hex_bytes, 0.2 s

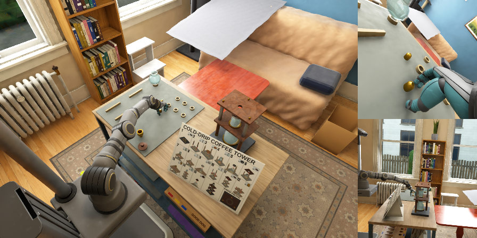R -126 1043 977, 0 100 0, 66 0 75, 39, tips 10 13 104, 18 65 105, 3 65 105. Base. Camera 1063, -1 75 66, 100 1 0

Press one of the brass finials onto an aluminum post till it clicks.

9058106D47B2841790820800800800800800800800800800800800800
